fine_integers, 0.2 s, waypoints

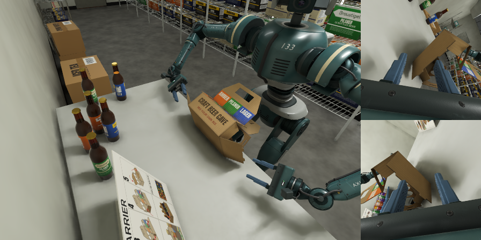R 391 -267 902, 33 93 -17, 60 -35 -72, 51. L 399 262 899, 31 -93 -18, -62 -34 71, 51. Base. Camera 855 501 1507, -39 -65 -65, -86 51 1
39120,-26719,90171,-17776,-3670,-7945,5113,39937,26207,89858,17741,-4085,7834,5111,0,0,0

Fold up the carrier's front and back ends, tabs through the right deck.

37715,-25712,90167,-17783,-4747,-9394,5113,38800,25137,89750,17694,-5150,9298,5111,-1,-7,0
